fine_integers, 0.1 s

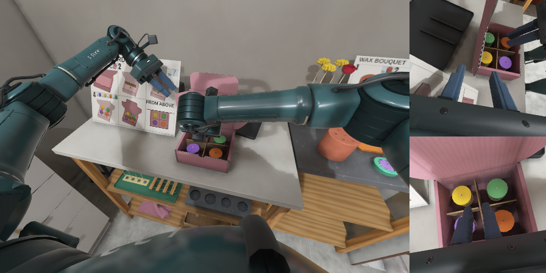R 481 124 119, 58 3 -81, 5 -100 0, 16. L 574 282 204, 0 -72 -70, -100 -1 1, 40. Base. Head 16 44. Camera 108 22 477, 69 19 -70, 27 -96 0
48119,12366,11862,-29781,-699,-9566,1643,57353,28243,20404,17572,-17383,7311,4000,0,0,0,2724,7719

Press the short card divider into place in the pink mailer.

48119,12366,10963,-29780,-701,-9564,1642,57327,28234,20422,17573,-17383,7311,4000,0,4,0,2702,7725
